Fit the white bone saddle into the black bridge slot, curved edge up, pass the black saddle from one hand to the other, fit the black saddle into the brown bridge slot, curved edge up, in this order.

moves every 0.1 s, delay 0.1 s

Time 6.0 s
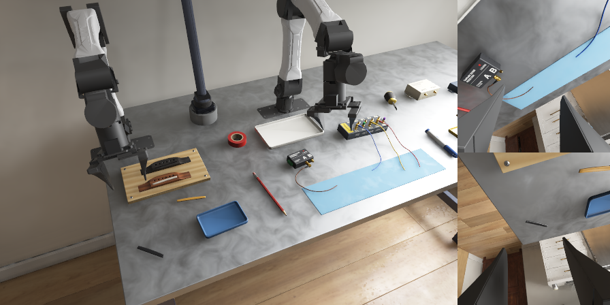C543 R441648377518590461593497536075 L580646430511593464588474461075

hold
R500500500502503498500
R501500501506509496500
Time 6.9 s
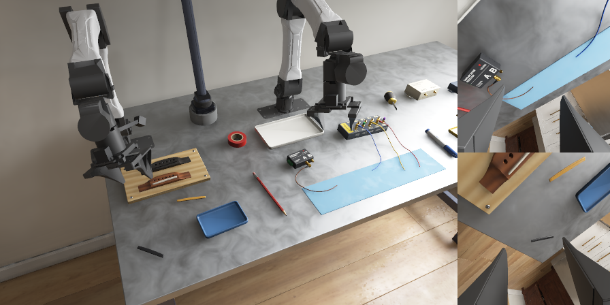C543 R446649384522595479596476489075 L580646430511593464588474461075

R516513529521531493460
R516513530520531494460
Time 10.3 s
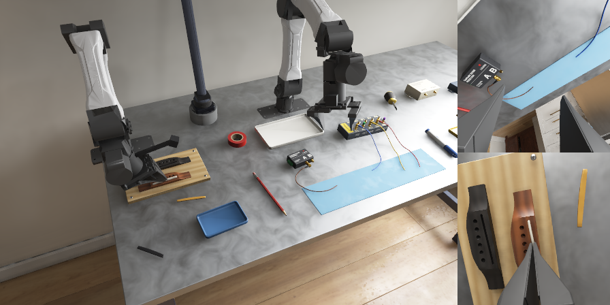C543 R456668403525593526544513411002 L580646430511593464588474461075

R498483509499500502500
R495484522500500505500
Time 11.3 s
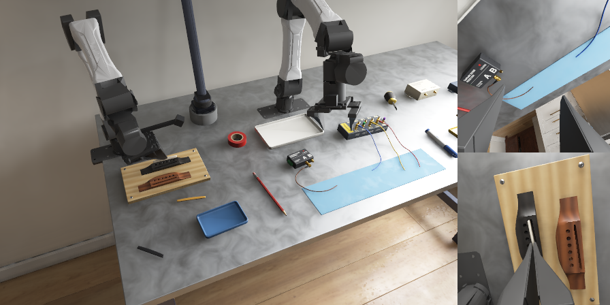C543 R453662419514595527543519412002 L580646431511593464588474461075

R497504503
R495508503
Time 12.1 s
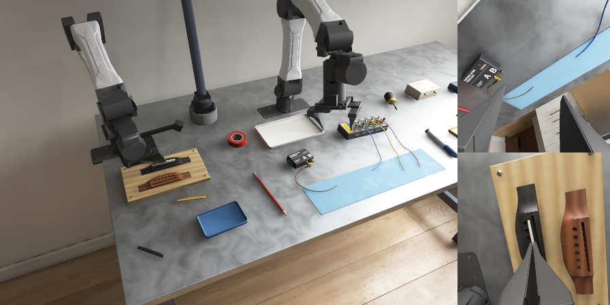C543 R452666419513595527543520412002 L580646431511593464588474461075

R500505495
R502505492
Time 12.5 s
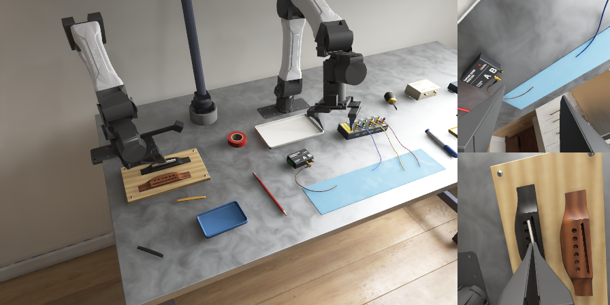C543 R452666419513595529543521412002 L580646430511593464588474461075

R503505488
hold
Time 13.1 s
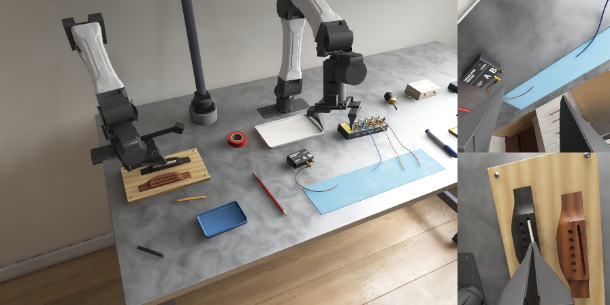C543 R453666418513594530544522413002 L580646430511593464588474461075

R502503488
R503503487
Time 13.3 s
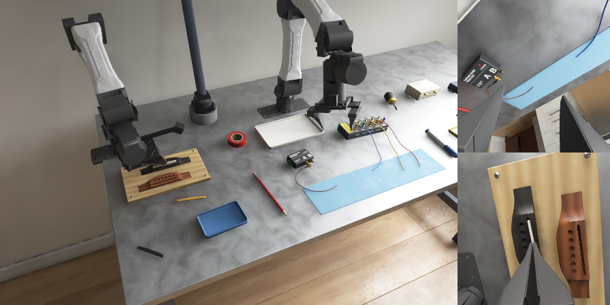C543 R453666418513594530544522413002 L580646430511593464588474461075

hold
hold
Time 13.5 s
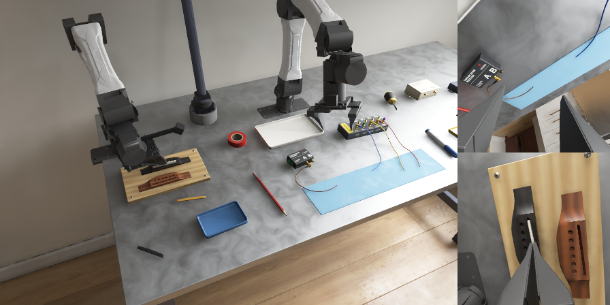C543 R453666418513594531544523413002 L580646431511593464588474461075

R503503496491501499500
R503502504487500498500
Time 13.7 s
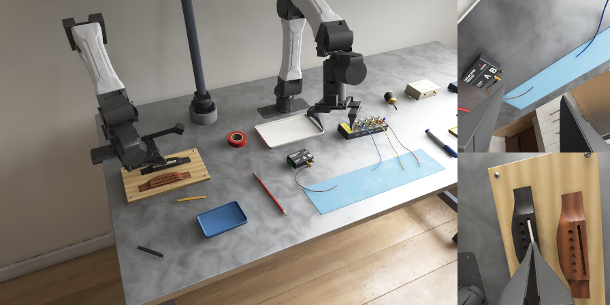C543 R453666418513594531543523413002 L580646431511593464588474461075

R504501505
R504501504
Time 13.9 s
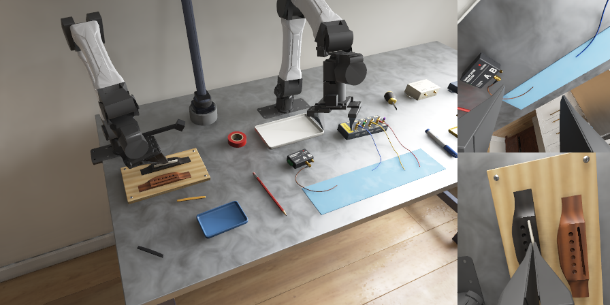C543 R453667419514597522544513411002 L580646431511593464588474461075

R504502503501501498500
R501503502502502496500
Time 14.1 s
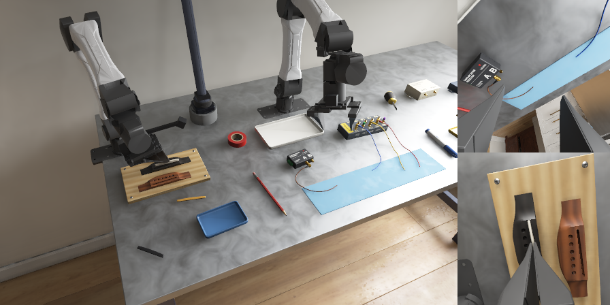C543 R454667419515597520544512411002 L580646430511593464588474461075

R500503501503501494500
R499502499503501493500
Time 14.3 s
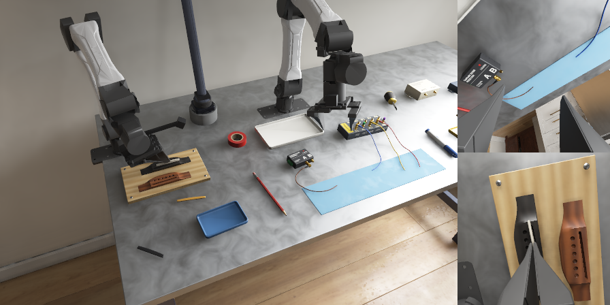C543 R454667420518596522543512411002 L580646431511593464588474461075

R498503499503501494500
R497504499503500496500
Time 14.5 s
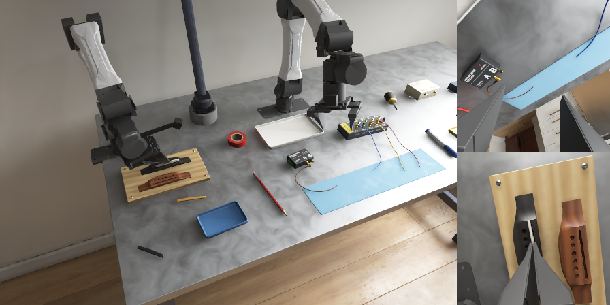C543 R454668419523595523543512411002 L580646431511593464588474461075

hold
hold
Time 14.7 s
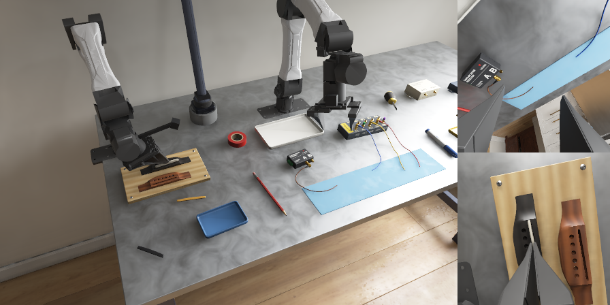C543 R454667419526593525543512411002 L580646431511593464588474461075

hold
R495502500500499506500
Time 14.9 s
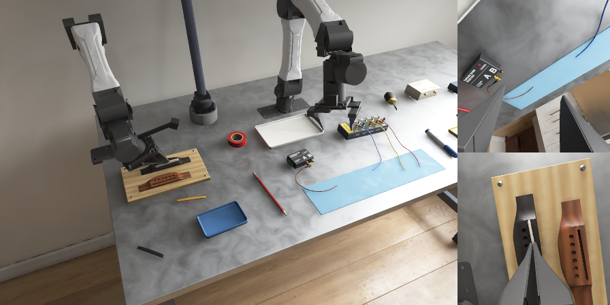C543 R455667419527593526543512411002 L580646431511593464588474461075

R493497500501499509500
R493492498501499511500
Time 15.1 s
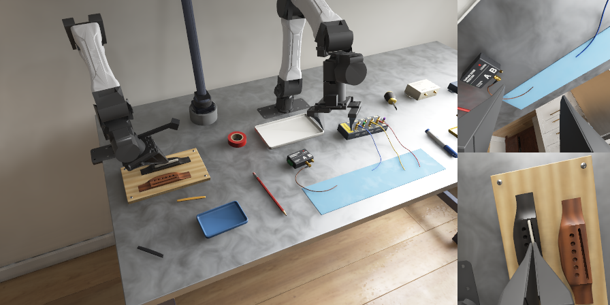C543 R454667420523594526543514411002 L580646430511593464588474461075

R496489497500499510500
R499492498
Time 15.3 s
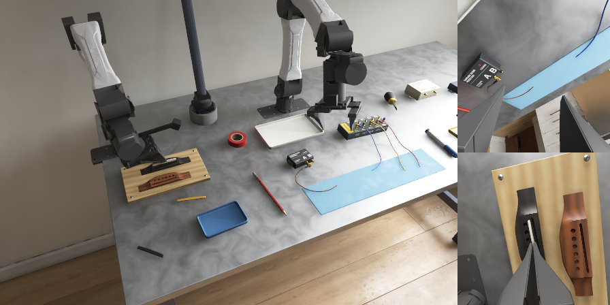C543 R452665419516595528543518412002 L580646431511593464588474461075

R500497499
hold
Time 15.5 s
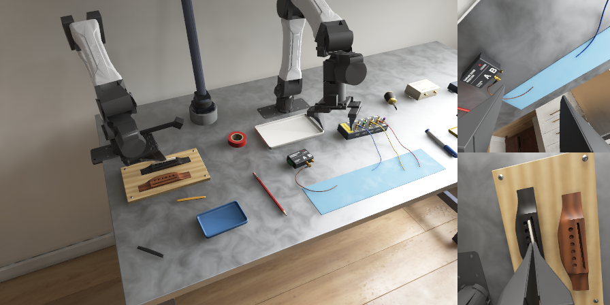C543 R452664419513595527543519412002 L580646431511593464588474461075

R500500499500500501500
hold
hold
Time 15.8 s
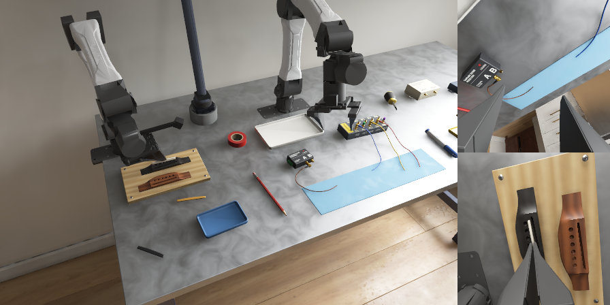C543 R452664419513595527543520412002 L580646431511593464588474461075

R498504500499500502500
R497508501499499503500
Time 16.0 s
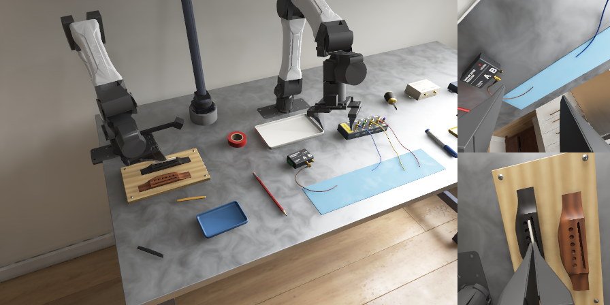C543 R452664419513595527543520412002 L580646431511593464588474461075

R497510502
R498508501
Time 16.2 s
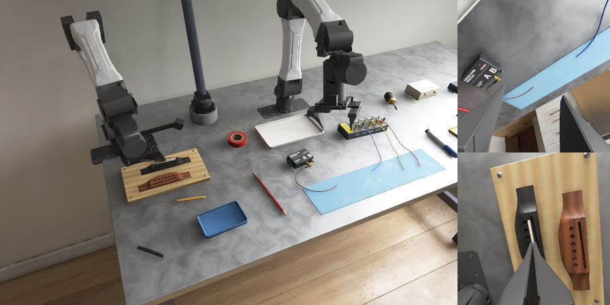C543 R452665419511596526543519412002 L580646431511593464588474461075

R499506500
R501504499
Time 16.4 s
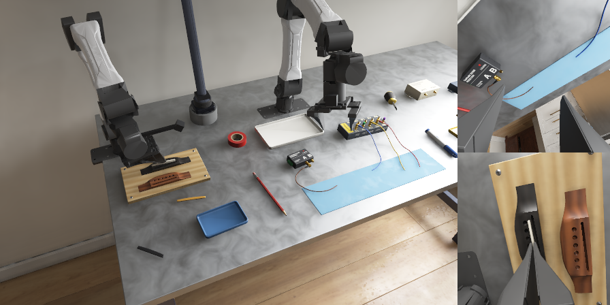C543 R451666419511596526543520412002 L580646430511593464588474461075

R502504496
R502505493
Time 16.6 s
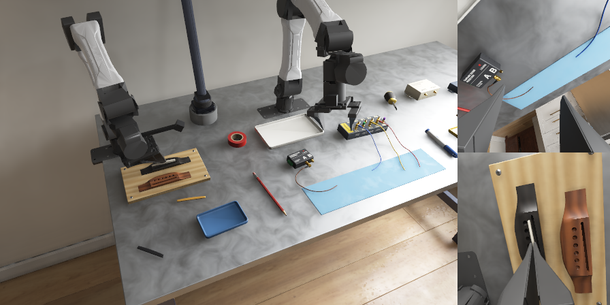C543 R452666419511596527543520412002 L580646431511593464588474461075

R503505491499500500500
R504505489
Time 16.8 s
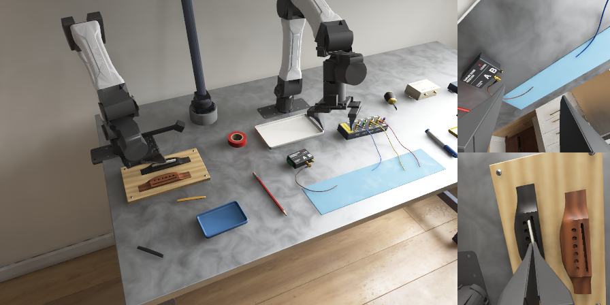C543 R452666419510596528544521413002 L580646430511593464588474461075

R504506489
R503506489
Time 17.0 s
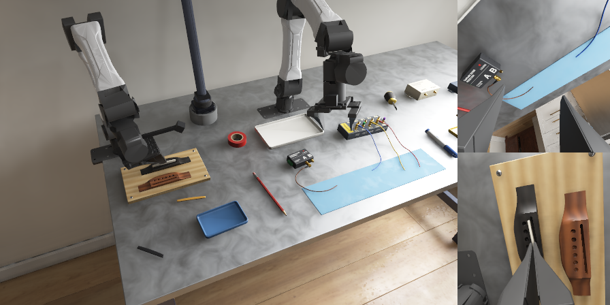C543 R452666418511595529544522413002 L580646431511593464588474461075

hold
hold
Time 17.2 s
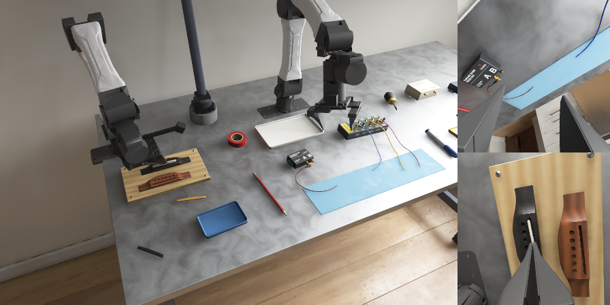C543 R452666418511595530544522413002 L580646430511593464588474461075

R502505489
R502505488496502501500
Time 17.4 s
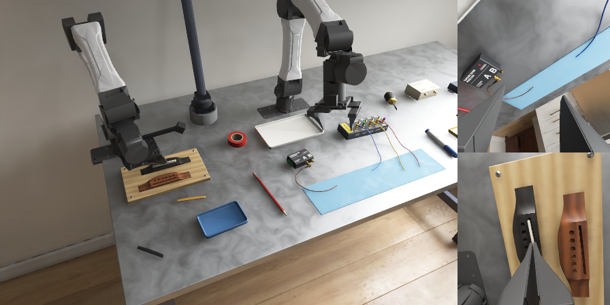C543 R452666418511595530544522413002 L580646431511593464588474461075

R503505487
R503504487
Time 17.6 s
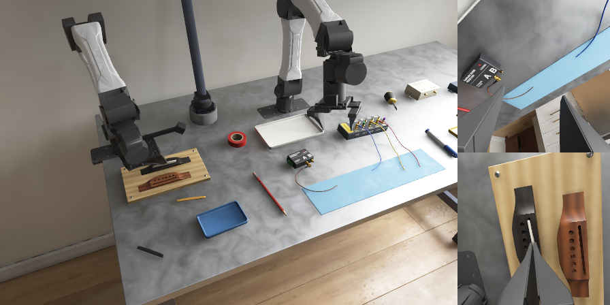C543 R452666418510595530544523413002 L580646431511593464588474461075

hold
R503504487495502500500
